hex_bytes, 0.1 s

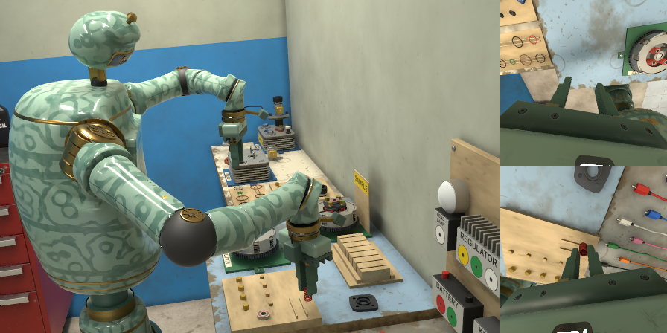R 76 601 1009, 2 100 0, 62 -1 -78, 16. L -72 474 1526, 0 100 0, -21 0 -98, 45. Base. Camera 1519, -2 31 95, 100 7 0

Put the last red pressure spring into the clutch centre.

8696F37A77FE8057CEE5E800800800800800800968800800800
